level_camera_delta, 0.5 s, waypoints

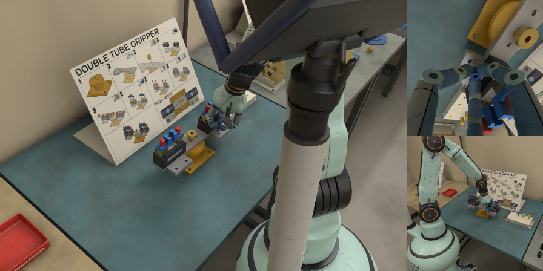R 111 779 873, -16 98 13, -76 -20 61, 9, tips 0 -12 146, 10 6 147, -12 6 146. Base. Camera 889, 6 69 72, 100 -8 0

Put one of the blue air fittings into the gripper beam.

R503509498500500500491t500509496i486495492m515493491 B500500500
